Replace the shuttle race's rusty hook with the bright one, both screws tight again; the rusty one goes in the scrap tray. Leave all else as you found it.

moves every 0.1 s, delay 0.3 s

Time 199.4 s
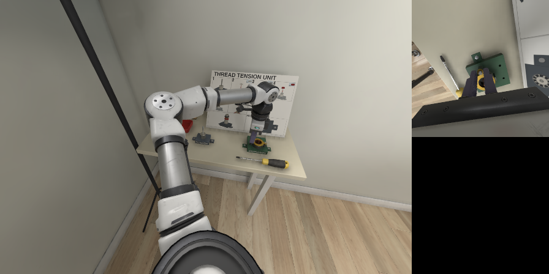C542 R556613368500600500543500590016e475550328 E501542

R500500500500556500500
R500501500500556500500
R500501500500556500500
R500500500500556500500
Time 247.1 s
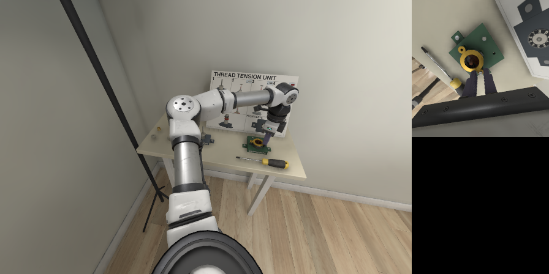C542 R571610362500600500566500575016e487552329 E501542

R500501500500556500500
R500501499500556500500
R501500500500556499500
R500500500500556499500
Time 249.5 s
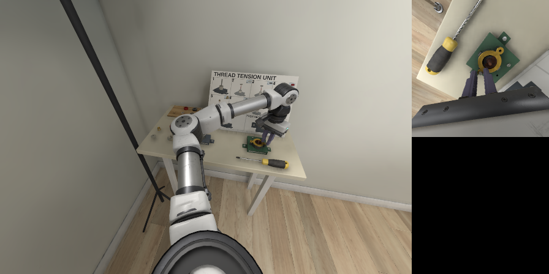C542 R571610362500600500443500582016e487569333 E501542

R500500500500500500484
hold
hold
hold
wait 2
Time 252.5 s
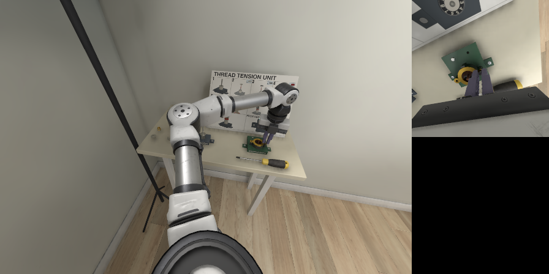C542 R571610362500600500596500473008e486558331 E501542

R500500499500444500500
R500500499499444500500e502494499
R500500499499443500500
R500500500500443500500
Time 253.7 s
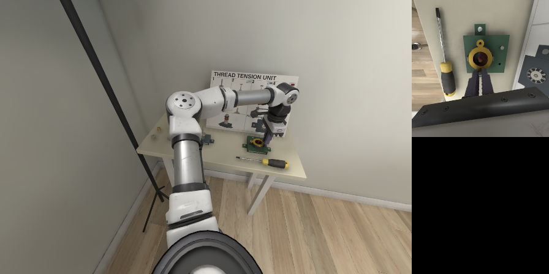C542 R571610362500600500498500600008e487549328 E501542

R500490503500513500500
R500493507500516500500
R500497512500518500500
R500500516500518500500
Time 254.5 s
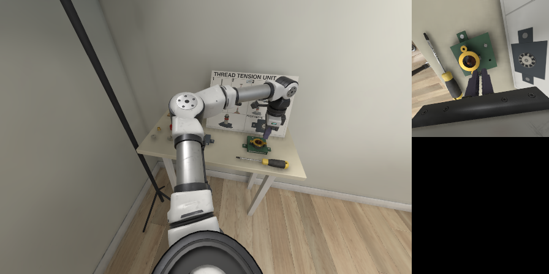C542 R571606368500600500534500594008e489550329 E501542

R500508509500518500500
R499511505501516500500
R500512502501515500500
R500510500500511500500
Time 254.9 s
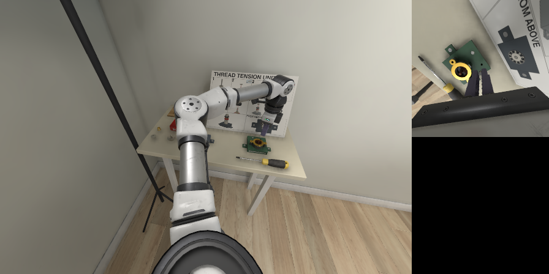C542 R571608373500600500557500582008e492553330 E501542

R500507500500507500500
hold
R500500500500501500500
hold
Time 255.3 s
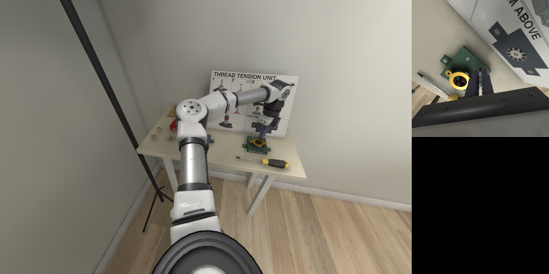C542 R571612374500600500572500570008e492556331 E501542

hold
R500502500
R500503500
R500505500
R500505500
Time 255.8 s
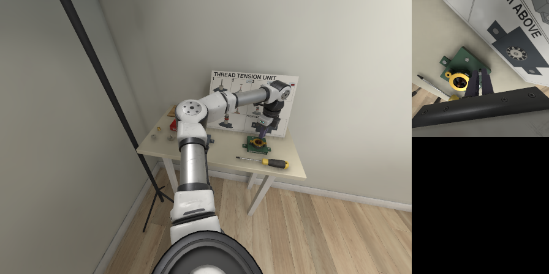C542 R571612374500600500573500568008e491556331 E501542

R500504500
R500502500
R500501500
hold
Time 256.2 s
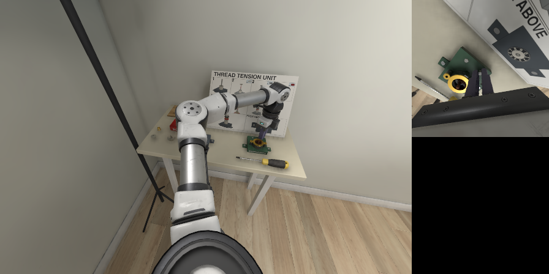C542 R571614374500600500573500568008e491557331 E501542

hold
R500502500
R500503500
R500503500
R500503500500500500510
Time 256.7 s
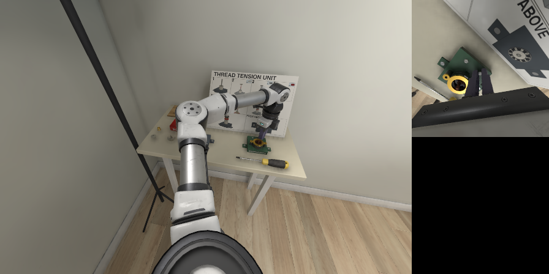C542 R571615374500600500573500568008e491557331 E501542

hold
hold
hold
hold
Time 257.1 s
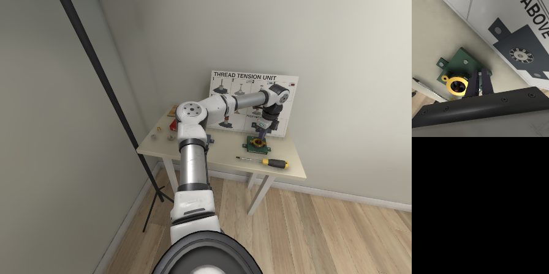C542 R571616374500600500573500568008e491558331 E501542

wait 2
R500496500
R500490500500500500507
R500482500500501500500
R499477498500502500528
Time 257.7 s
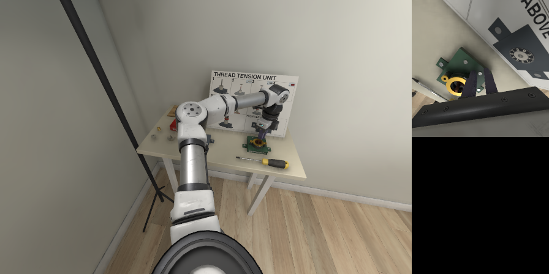C542 R571616374500600500573500568018e491558331 E501542

R493481490500503500500
R487489482500504500527
R484496477500505500500
R485503477499505500503
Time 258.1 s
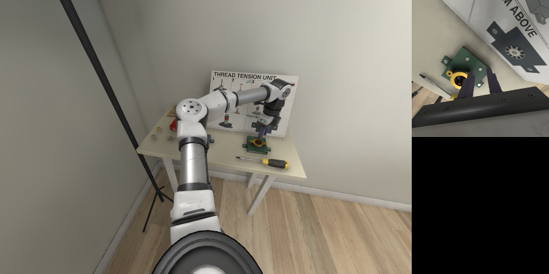C542 R571610374500600500574500567035e491555331 E501542

R490509484499504500500e484507498
R496513493499503500500
R499512498
R499507500500501500500
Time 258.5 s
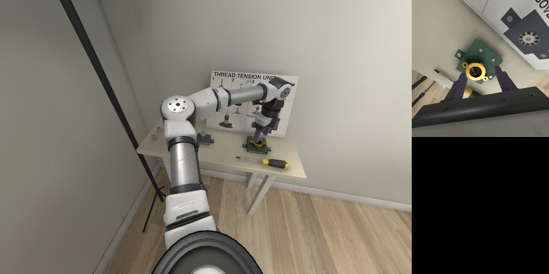C542 R565607365500600500578500562063e482552328 E501542

R500503500
hold
hold
R500500501500500500460
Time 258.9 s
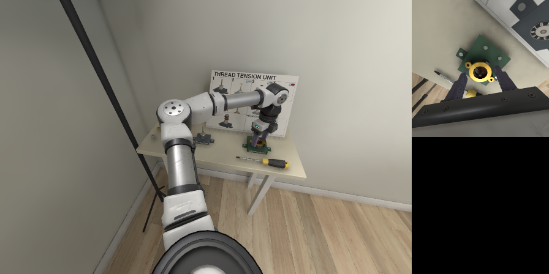C542 R564614366500600500581500559063e480557332 E501542

R499500501500500500460
R499500500500500500460
hold
hold
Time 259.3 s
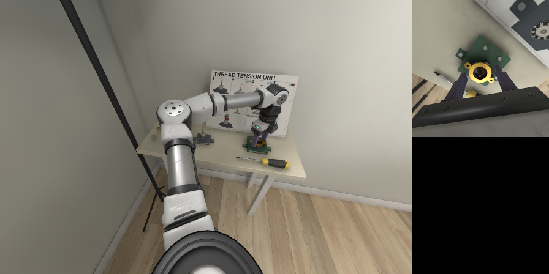C542 R564614367500600500581500559063e480558332 E501542

R501500500500500500460
R501499500500500500490
R500497500500500500490
R499494500500500500490
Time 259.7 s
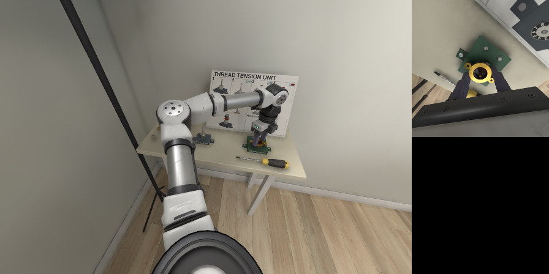C542 R564614366500600500581500559049e479558332 E501542

R500489500
R500486500
R500488500
R500492500
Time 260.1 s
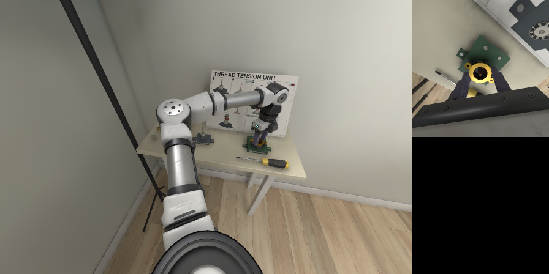C542 R564612366500600500581500559049e480557332 E501542

R500496500
hold
hold
R496500501
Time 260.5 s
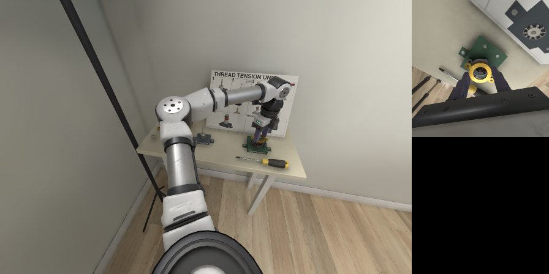C542 R564608366500600500581500559049e480555331 E501542

R489500502
R478499504
R469499506
R461499508
R458500509
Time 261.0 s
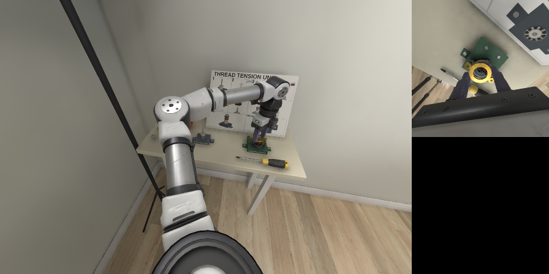C542 R561608367500600500581500559049e478554331 E501542

R458503509
R462508508
R474520505
R487531502
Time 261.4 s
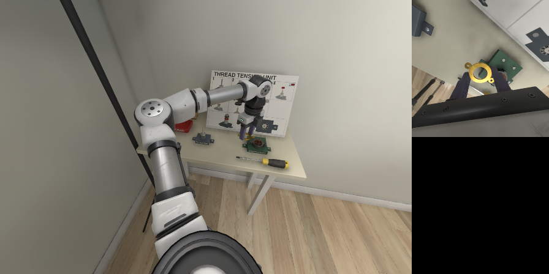C542 R546608370500600500581500559049e466555327 E501542

R496531501
R499524500
R500514500
R500508500500500500514
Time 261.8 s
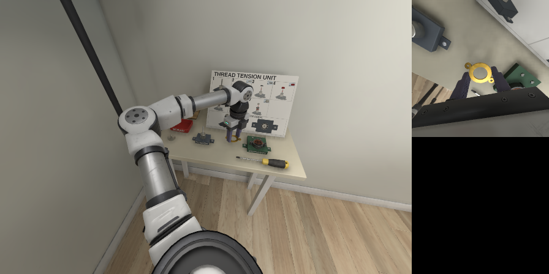C542 R535616373500600500581500559049e458558324 E501542

hold
hold
hold
hold
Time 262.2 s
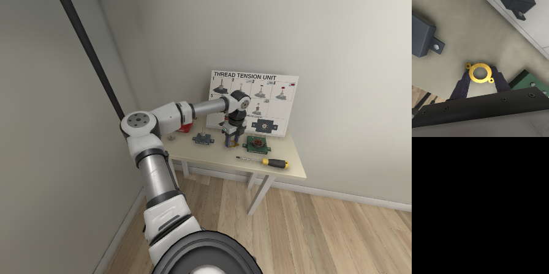C542 R534623373500600500581500559049e458562324 E501542

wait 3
R501496500502502500500
R502491500503505499497
R505483500505510499500
R508478500507514499500
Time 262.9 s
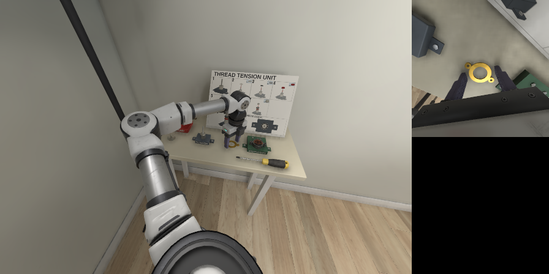C542 R534623373500600500581500559063e458562324 E501542

R512475499509516500485e500491498
R516476498509517500470
R520480497509518501500
R524484496509517501487
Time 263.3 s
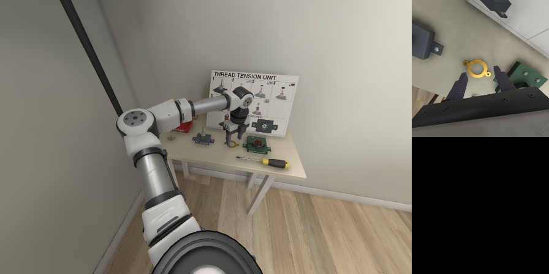C542 R537617373502600507588495547060e457559323 E501542

R526488495509517502500
R528492495510517502500
R528495495510517502500
R528498494510517503500
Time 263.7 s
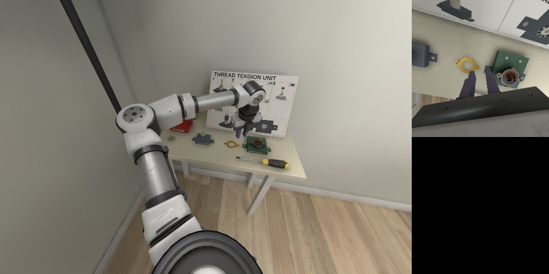C542 R545606368504598520597491523018e460553320 E501542

R526502494509516504500
R523504495509514504500
R516505496507511503500
R508505498504507502500
